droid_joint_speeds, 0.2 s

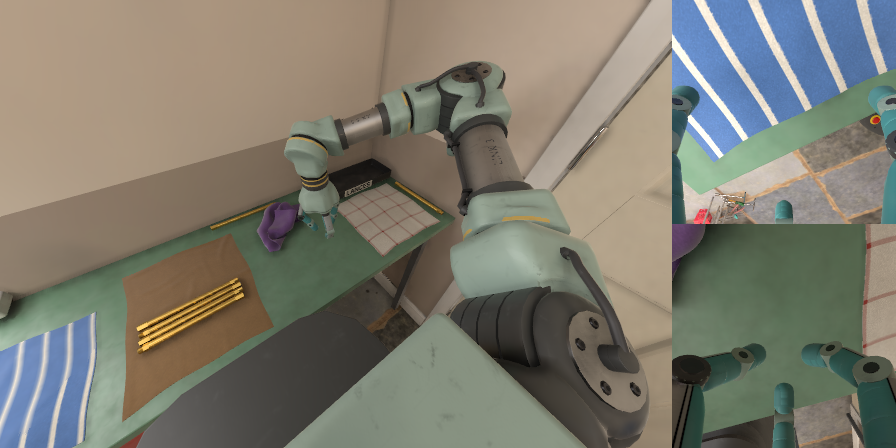R joints 113 45 -120 113 -111 93 -13, 454 -263 829, 0 -12 -99, -68 -73 9, 35, tips 0 -26 146, 22 13 147, -22 13 146. L joints 37 83 -36 120 -132 115 -94, 347 446 790, 0 0 -100, 0 -100 0, 142, tips 0 82 147, 71 -41 147, -71 -41 147. Torso joints 224. Base. Head -35 45. Camera 91 -45 1263, 58 -41 -71, -57 -82 0

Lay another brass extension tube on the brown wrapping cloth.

[0.14, 0.29, -0.23, -0.11, -0.04, 0.03, -0.84, 0.75, 0.000, 0.000, 0.000, 0.000, 0.000, 0.000, 0.000, 0.000, 0.000, 0.00, 0.00, 0.00, 0.00, 0.00, 0.00, 0.00, 0.00, 0.000, 0.000, 0.000, 0.000, 0.000, 0.000, 0.000, 0.000, 0.000, 0.000, 0.000, 0.000, 0.00, 0.00, 0.00]
